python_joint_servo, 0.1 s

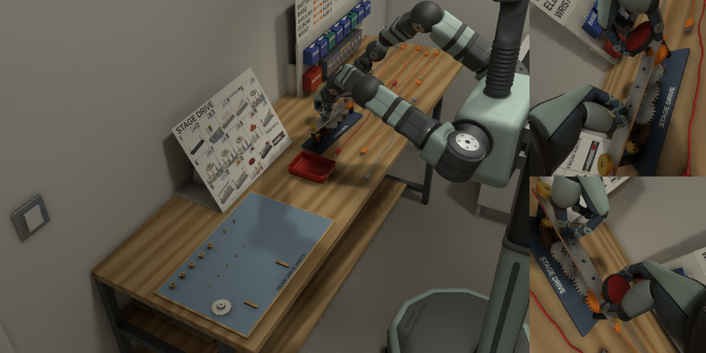R joints 128 -10 -29 93 -35 2 0, 600 -245 112, 0 0 -100, 98 18 0, 34, tips 12 14 104, 20 62 104, 6 57 104, -8 35 47. L joints 108 -11 54 58 35 -8 -41, 611 -114 96, 1 0 -100, -83 55 -1, 0, tips 13 -34 104, 19 -45 105, 6 -48 105, -9 -34 56. Torso joints 745. Base. Camera -209 1424 1203, 46 -64 -62, -84 -54 -7
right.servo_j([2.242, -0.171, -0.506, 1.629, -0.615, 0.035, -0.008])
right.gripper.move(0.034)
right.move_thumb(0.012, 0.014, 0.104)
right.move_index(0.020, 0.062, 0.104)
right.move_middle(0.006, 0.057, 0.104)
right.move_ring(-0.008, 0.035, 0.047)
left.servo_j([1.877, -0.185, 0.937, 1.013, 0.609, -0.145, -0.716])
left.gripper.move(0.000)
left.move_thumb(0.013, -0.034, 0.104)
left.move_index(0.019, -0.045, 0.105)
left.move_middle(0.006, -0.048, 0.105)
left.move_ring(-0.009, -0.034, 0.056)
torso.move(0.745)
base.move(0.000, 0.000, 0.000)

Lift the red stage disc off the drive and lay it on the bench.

right.servo_j([2.241, -0.171, -0.506, 1.626, -0.615, 0.033, -0.007])
right.gripper.move(0.019)
right.move_thumb(0.015, 0.040, 0.097)
right.move_index(0.019, 0.049, 0.102)
right.move_middle(0.005, 0.043, 0.099)
left.servo_j([1.868, -0.189, 0.932, 1.009, 0.609, -0.146, -0.718])
left.gripper.move(0.011)
left.move_thumb(0.013, -0.027, 0.106)
left.move_index(0.020, -0.050, 0.106)
left.move_middle(0.006, -0.049, 0.106)
left.move_ring(-0.009, -0.034, 0.055)
